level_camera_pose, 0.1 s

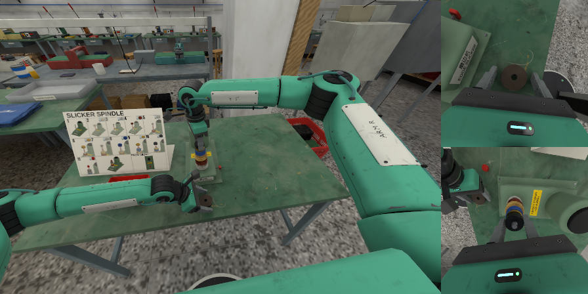R -85 412 458, 1 100 0, -38 0 92, 39. L -58 593 309, 61 77 20, 31 0 -95, 77. Base. Head -9 43. Camera 609, 0 68 73, 100 0 0
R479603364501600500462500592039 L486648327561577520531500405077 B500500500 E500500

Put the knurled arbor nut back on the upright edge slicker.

R479602364501600500461500592029
